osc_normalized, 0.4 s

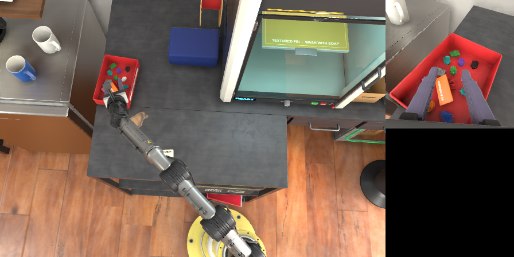R 803 -59 949, 76 -32 -56, -39 -92 0, 42. Camera 196 68 2163, 21 -19 -96, -66 -75 0

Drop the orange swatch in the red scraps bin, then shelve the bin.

[-0.070, -0.047, 0.005, 0.009, 0.010, -0.156, -0.04]
